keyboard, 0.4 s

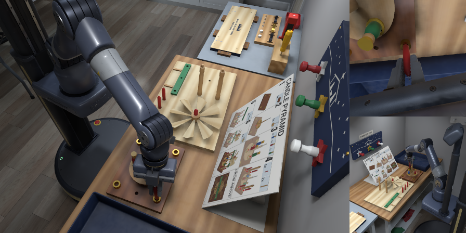R -57 685 287, -4 97 -26, 99 0 -16, 13. Base. Camera 774, 0 77 64, 100 0 0

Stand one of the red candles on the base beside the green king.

> a1 f10 x6
